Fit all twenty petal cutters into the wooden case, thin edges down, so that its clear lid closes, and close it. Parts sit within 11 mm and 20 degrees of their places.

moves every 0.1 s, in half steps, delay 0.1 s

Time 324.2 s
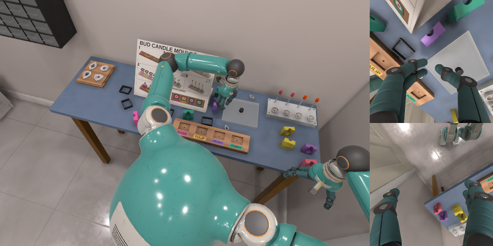C557 R608681303500600500434500575126t500425646i512574647m488574647e620640232 L560711417499600501580500560014t500516644i512484646m488485646e492667441

L609524579m500499500
L607524577
L596524570
L587520563
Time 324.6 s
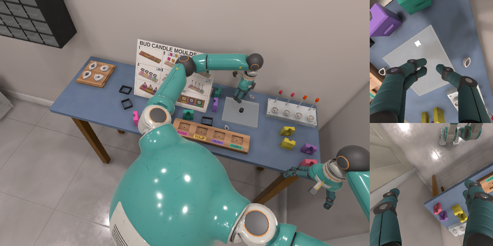C557 R608681303500600500434500575126t500425646i512574647m488574647e620640231 L584716432499600500575501566018t500518645i512483647m488483647e510668435

L572518553
L559520542
L535522528
L514524515
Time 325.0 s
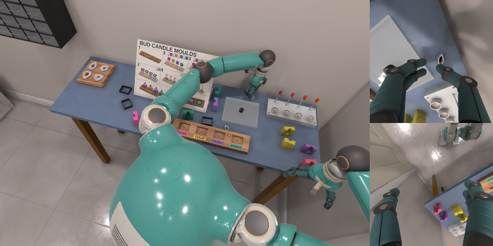C557 R608681303500600500434500575126t500425646i512574647m488574647e620640231 L600720443499600500575500566018t500518645i512483647m488483647e528668425

L503516508
L500508504500500498500
hold
hold
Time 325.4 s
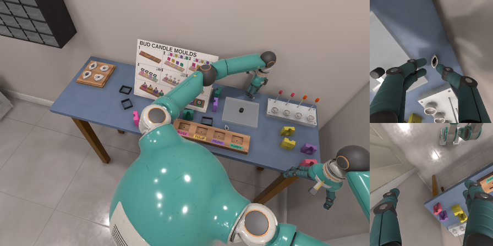C557 R608681303500600500434500575126t500425646i512574647m488574647e620640231 L601724445500600501576499565018t500518645i512483647m488483647e530669423

hold
L503504506500504500500
L505510510500506500500
L507516509500506500500
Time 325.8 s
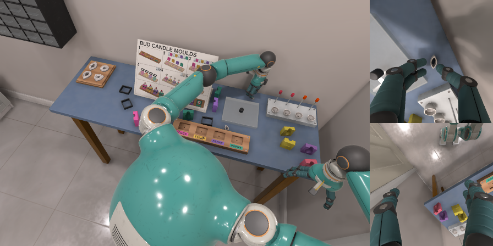C557 R608681303500600500434500575126t500425646i512574647m488574647e620640231 L602724446500600500577499564018t500518645i512483647m488483647e530669423

L505518508500506500500
L502520504
L500520502
L500516500
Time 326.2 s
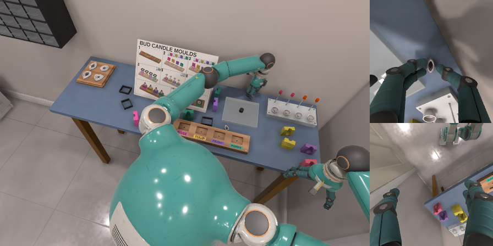C557 R608681303500600500434500575126t500425646i512574647m488574647e620640231 L603728447500600500579499562018t500518645i512483647m488483647e532671421

L500510500
hold
L500502500
hold
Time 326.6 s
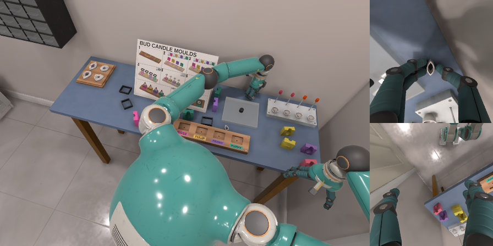C557 R608681303500600500434500575126t500425646i512574647m488574647e620640231 L603730447500600500579499562018t500518645i512483647m488483647e532672421

hold
Lt500496500i500504500m500504500
Lt500495500i500505500m500505500
Lt500495500i500505500
Lt500495500i500505500m500505500
Lt500501500i500505500m500500499
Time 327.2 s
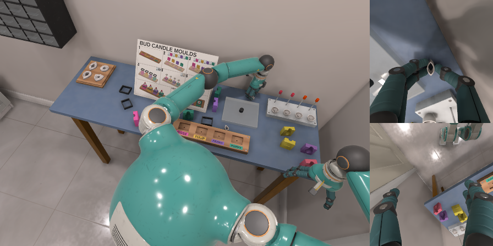C557 R608681303500600500434500575126t500425646i512574647m488574647e620640231 L603730447500600500579499562011t500514646i512487647m488486647e532672421

Lt500497499i500502499m500503499
Lt500494497i500503498m500504498
Lt500494498i500501499m500503499
hold
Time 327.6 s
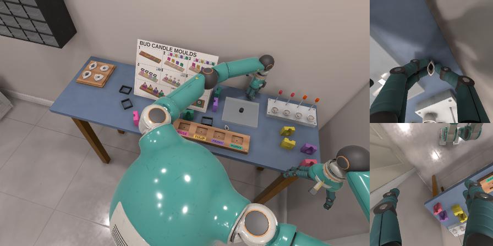C557 R608681303500600500434500575126t500425646i512574647m488574647e620640231 L603730447500600500579499562009t500514645i512488647m488487646e532672421

Lt500496499i500502499m500503499
Li500503499m500504499
L500496498
L500478498
